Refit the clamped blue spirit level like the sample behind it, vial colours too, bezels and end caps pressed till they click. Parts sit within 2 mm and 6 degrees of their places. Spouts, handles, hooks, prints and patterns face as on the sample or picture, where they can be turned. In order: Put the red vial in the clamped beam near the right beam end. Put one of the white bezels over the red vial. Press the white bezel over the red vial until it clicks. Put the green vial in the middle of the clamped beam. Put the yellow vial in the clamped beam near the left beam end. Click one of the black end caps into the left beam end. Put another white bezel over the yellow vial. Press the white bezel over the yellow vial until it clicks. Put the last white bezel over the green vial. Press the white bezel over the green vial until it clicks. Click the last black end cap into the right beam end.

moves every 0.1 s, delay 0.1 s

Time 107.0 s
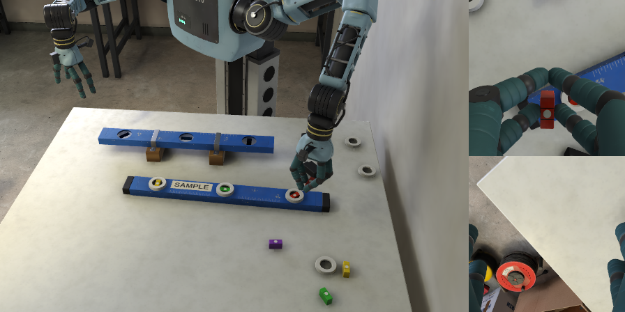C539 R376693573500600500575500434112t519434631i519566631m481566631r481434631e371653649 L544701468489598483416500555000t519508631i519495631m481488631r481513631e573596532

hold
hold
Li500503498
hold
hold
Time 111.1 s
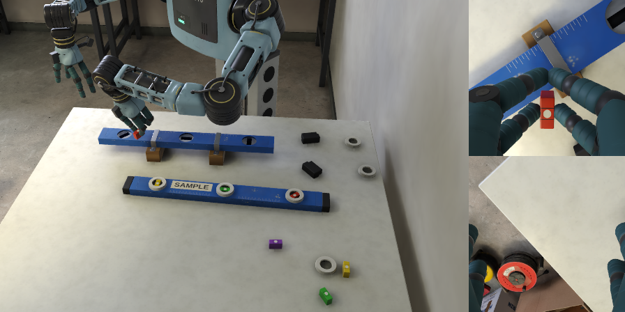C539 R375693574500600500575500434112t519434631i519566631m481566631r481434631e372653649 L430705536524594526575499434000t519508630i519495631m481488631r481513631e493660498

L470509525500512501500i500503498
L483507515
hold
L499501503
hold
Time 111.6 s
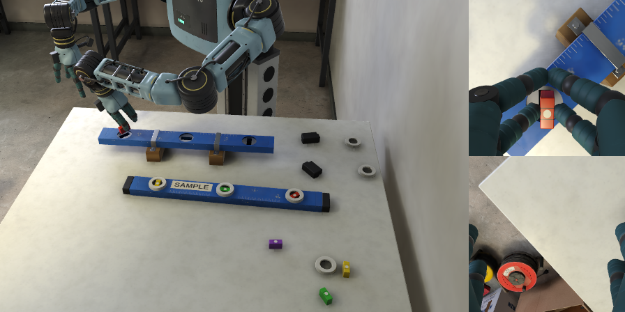C539 R375693574500600500575500434112t519434631i519566631m481566631r481434631e372653649 L419707544527594522564499423000t519508630i519494630m481488631r481513631e477658507

Li500504499
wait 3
L502500500
hold
Li500503498
hold
hold
L500503499501500501500
L499506499
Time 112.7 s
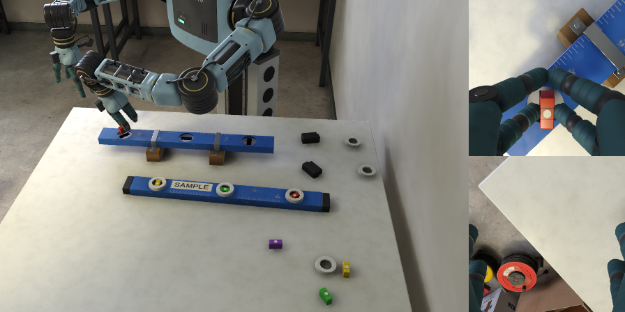C539 R375693574500600500575500434112t519434631i519566631m481566631r481434631e372653649 L420708544527594522564500423000t519508630i519494630m481488631r481513631e478658507

L499508499
L500508500i500504499
L501507500
L501505500
L500503499
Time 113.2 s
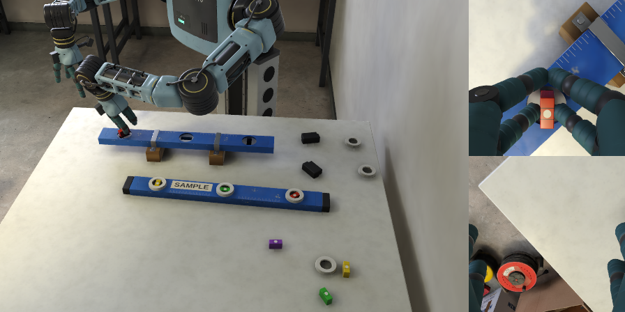C539 R375693574500600500575500434112t519434631i519566631m481566631r481434631e372653649 L419711544526594523564501423000t519508630i519494630m481488631r481513631e478659508

L500502499499500501500
L501502500497500504500
L503503502495500507500
L504503502493500508500i500503498
L505503503493500508500
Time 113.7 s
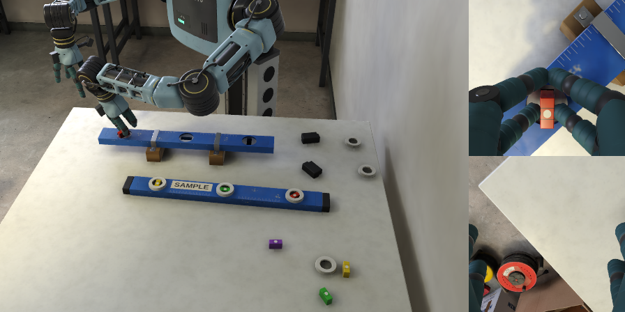C539 R375693574500600500575500434112t519434631i519566631m481566631r481434631e372653649 L419712543523595520564501423000t519508630i519495631m481488631r481513631e479660507

L504502502495500506500
hold
hold
hold
Li500504499
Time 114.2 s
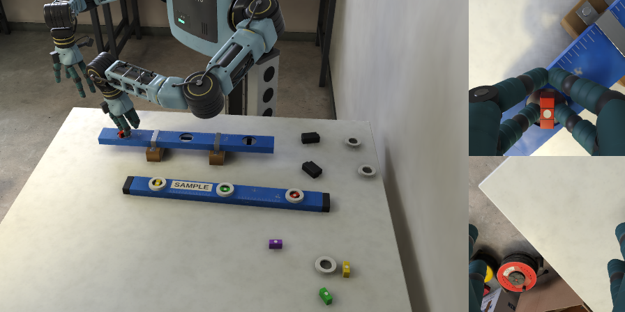C539 R375693574500600500575500434112t519434631i519566631m481566631r481434631e372653649 L420713544515598514564501423000t519508630i519494630m481488631r481513631e481660505

hold
Lt500499499i500502499m500504498r500496498
Lt500504500i500496500m500501499r500499499
Lt500508501i500490501m500496500r500503500
Lt500509501i500489501m500495500r500504500
Lm500495500r500504500
Li500495500m500497500
Lm500499500r500501500
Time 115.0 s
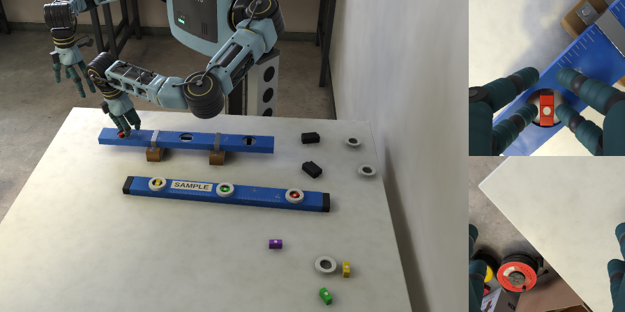C539 R375693574500600500575500434112t519434631i519566631m481566631r481434631e372653649 L420713544516598514564501423015t519516631i519485631m481483631r481517631e481660505

hold
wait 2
L503489498500499500500t500512500i500488500m500488500r500511500
L508480494500496500500t500517500i500484500m500484500r500516500
L523479481499491501500i500485500
L540485468499485501500
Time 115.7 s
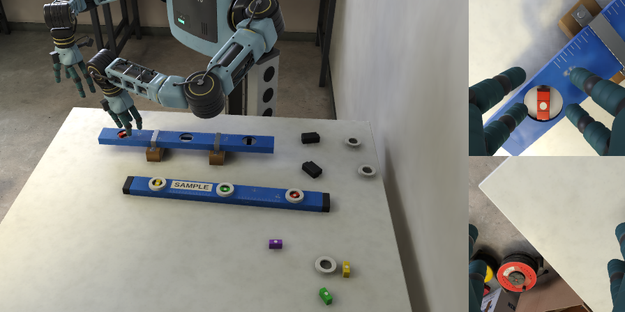C539 R375693574500600500575500434112t519434631i519566631m481566631r481434631e372653649 L421709543515598514566501425041t519530631i519472631m481472631r481528631e482659504

L554493456499480501500e564496466
L561498450498477501500
L564502447498474501500
L564503447498472501500
L565504447498470500500
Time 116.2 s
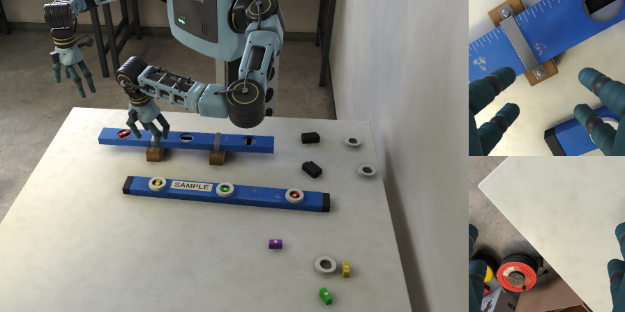C539 R376693574500600500575500434112t519434631i519566631m481566631r481434631e372653649 L442707524508598516585502448052t519534631i519466631m481466631r481534631e507658492

L564504448497469500500
L564504448497468499500
L563504448497468499500
L563504449497467499500
L562504449496467499500
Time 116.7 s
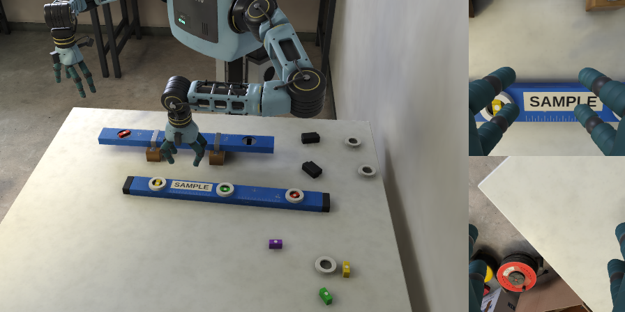C539 R376693574500600500575500434112t519434631i519566631m481566631r481434631e372653649 L468709502500599514600501490052t519534631i519466631m481466631r481534631e541650492

L562503449496467499500
L562503449496467499500
L562503449496467498500
L561503450497467498500
L561503450497467498500
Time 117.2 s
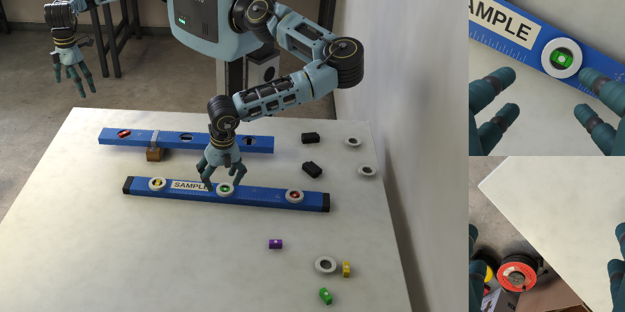C539 R376693574500600500575500434112t519434631i519566631m481566631r481434631e372653649 L493711481496600508593501537052t519534631i519466631m481466631r481534631e563636501

L562503449497467498500
L562504449497468497500
L562504449497469497500
L562503448497470497500
L562504448497471497500
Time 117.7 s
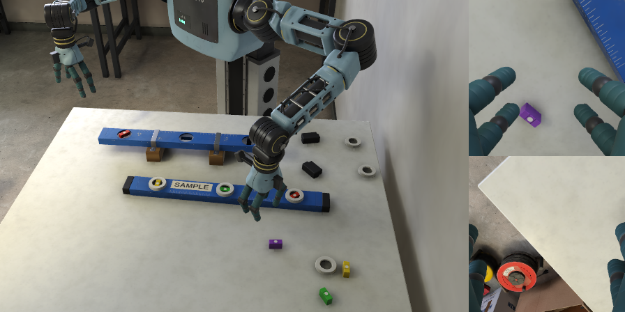C539 R376693574500600500575500434112t519434631i519566631m481566631r481434631e372653649 L518713459496600504566500575052t519534631i519466631m481466631r481534631e570628507

L563504448498472497500
L562505449498474497500
L559506452498478497500
L553507457498482497500
L541509466499488498500
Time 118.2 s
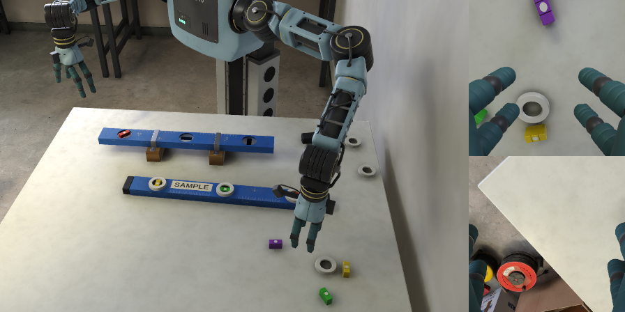C539 R376693574500600500575500434112t519434631i519566631m481566631r481434631e372653649 L544715437498600500534500594052t519534631i519466631m481466631r481534631e568631505

L529510476
L516508487
hold
hold
hold
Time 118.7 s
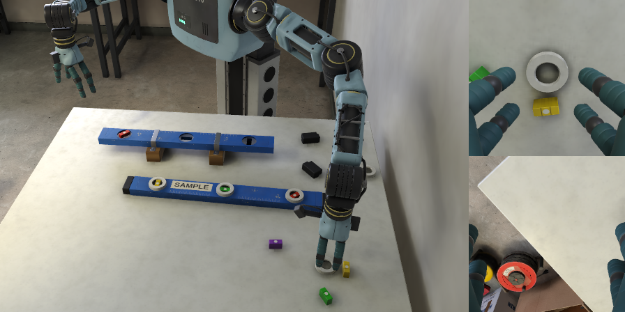C539 R376693574500600500575500434112t519434631i519566631m481566631r481434631e372653649 L554718429499600500526500597052t519534631i519466631m481466631r481534631e562637501

hold
hold
hold
L499499502
L498499502
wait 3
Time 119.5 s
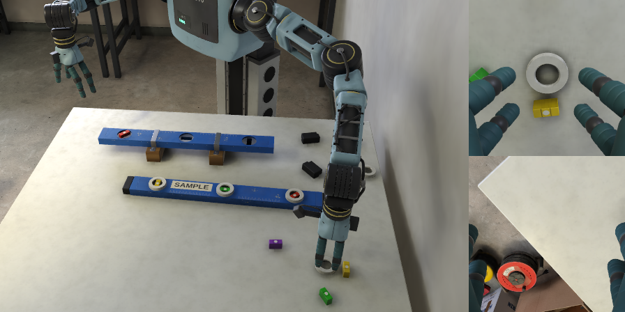C539 R376693574500600500575500434112t519434631i519566631m481566631r481434631e372653649 L553718429500600500526500596052t519534631i519466631m481466631r481534631e562637501

L500508501
L499517502500499500500
L499523502
L499524501
L500519501
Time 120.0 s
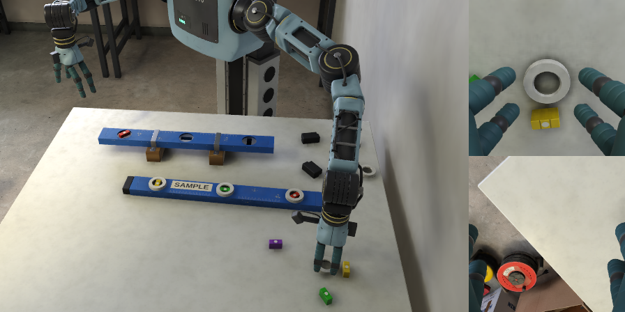C539 R376693574500600500575500434112t519434631i519566631m481566631r481434631e372653649 L553724429500600500526500597052t519534631i519466631m481466631r481534631e561640500

L500514501
hold
hold
hold
hold
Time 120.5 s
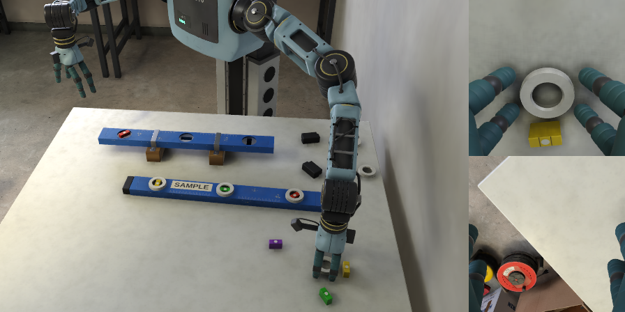C539 R376693574500600500575500434112t519434631i519566631m481566631r481434631e372653649 L553728429500600500526500597052t519534631i519466631m481466631r481534631e559643499

Lt500494500i500506500m500506500r500494500
Lt500488500i500512500m500512500r500488500
Lt500488500i500512500m500512500r500488500
Lt500498499i500504499m500504499r500497499
Lt500494498i500510497m500510497r500491497
Lt500490497i500516495m500517495r500484495
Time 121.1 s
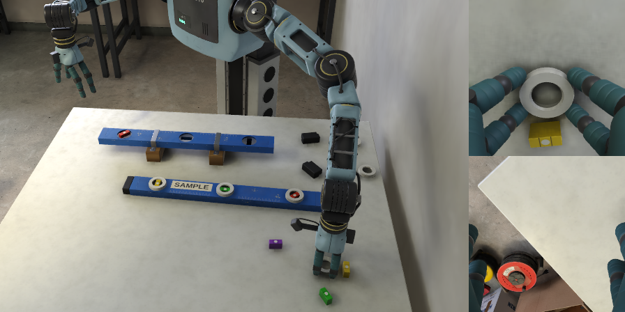C539 R376693574500600500575500434112t519434631i519566631m481566631r481434631e372653649 L553729429500600500526500597034t519525631i519475631m481475631r481526631e559643499

L500497502t500487496i500519494m500519494r500480494
L500487502
L498475503500502500500
L486465512500507500500m500518494
L472462524500512500500
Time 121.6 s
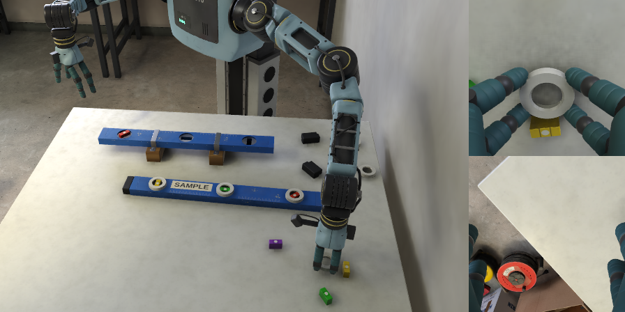C539 R376693574500600500575500434112t519434631i519566631m481566631r481434631e372653649 L553724429500600500527500596029t519522630i519477631m481477630r481523630e561641500

L456469538500517500500
L445478548500520500500
L438487553500523500500
L435492555501525501500
L434494555501526501500
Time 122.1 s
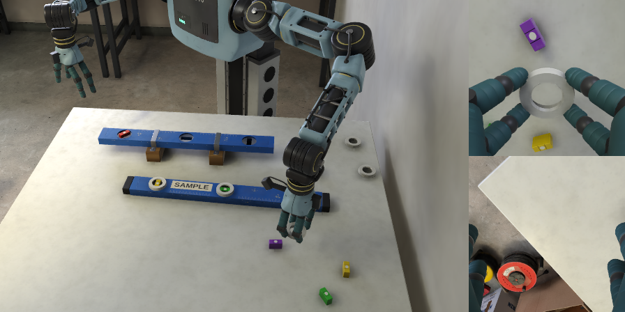C539 R376693574500600500575500434112t519434631i519566631m481566631r481434631e372653649 L533714445501600499551501586029t519522630i519477631m481477630r481523630e568629506

L435495555501527501500
L435496556501528501500
L435496555501529501500
L435496555501530500500
L435495554501531500500
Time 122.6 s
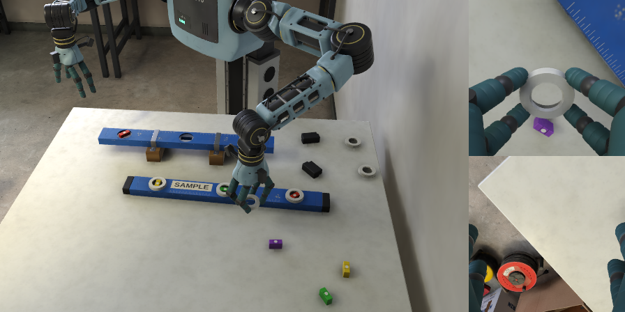C539 R376693574500600500575500434112t519434631i519566631m481566631r481434631e372653649 L506712467500600499580500560029t519522630i519477631m481477630r481523630e568629505

L435495554501531501500
L436495553500530501500
L436495553500530501500e458540478
L436495554500530501500e451541479
L436495554500530501500e441540481
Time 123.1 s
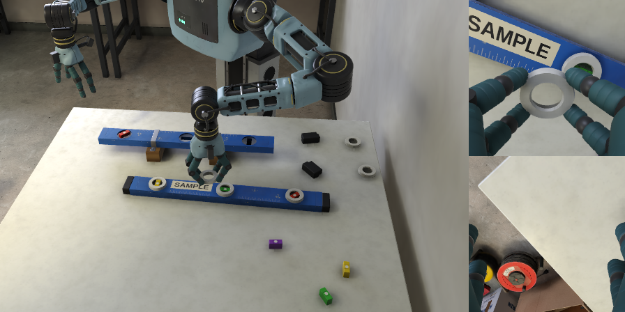C539 R376693574500600500575500434112t519434631i519566631m481566631r481434631e372653649 L480711489500600500598500521029t519522630i519477631m481477630r481523630e557643497

L436495554500529500500e434537484
L436495554500528500500e427535490
L436495554500528500500e423530496
L436495554501527501500e421524502
L435495554501526501500
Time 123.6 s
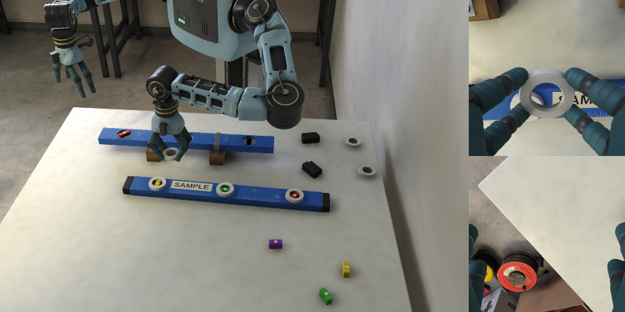C539 R376693574500600500575500434112t519434631i519566631m481566631r481434631e372653649 L453709511501600500598499479029t519522630i519477631m481477630r481523630e529658492

L435495554500524501500
L436496554500523501500
L440498552500520501500
L446500547500517501500
L457503537
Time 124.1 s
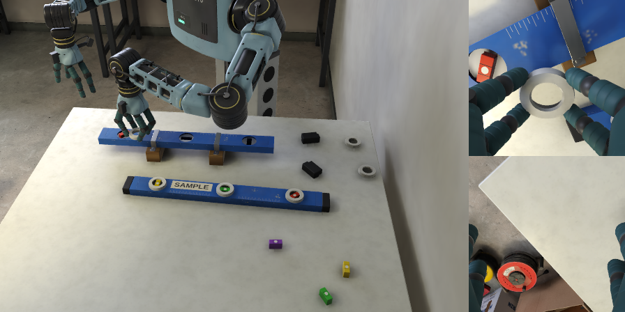C539 R375693574500600500575500434112t519434631i519566631m481566631r481434631e372653649 L426708533501600500586499449029t519522630i519477631m481477630r481523630e496664498

L470506526
L483505515
hold
hold
L501500500501500501500
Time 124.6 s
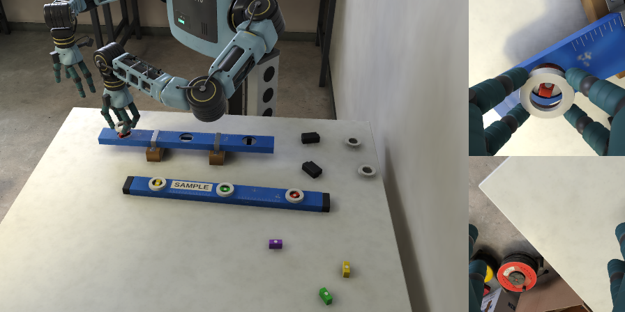C539 R375693574500600500575500434112t519434631i519566631m481566631r481434631e372653649 L416709542500600500582499443029t519522630i519477631m481477630r481523630e483664506

L501500500
hold
L501502499
L502507498500500501500
L502510498
